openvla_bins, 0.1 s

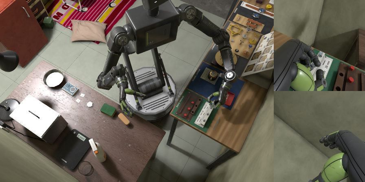R 5 68 1220, 83 52 -21, -56 73 -40, 96, tips 15 -12 123, 21 106 124, 4 106 125, -13 107 122, -28 104 102. L 457 83 1571, -74 47 48, -17 -82 55, 0, tips 18 -35 105, 19 -58 107, 6 -43 73, -10 -40 65, -22 -39 59. Base. Camera 2338, -3 -44 -90

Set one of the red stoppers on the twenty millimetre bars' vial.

128 128 128 128 128 128 255 128 128 128 128 128 128 128 128 128 128 128 128 128 128 128 125 126 128 128 142 125 5 128 129 129 128 127 129 128 128 128 128 128 128 128 128 129 128 128 128
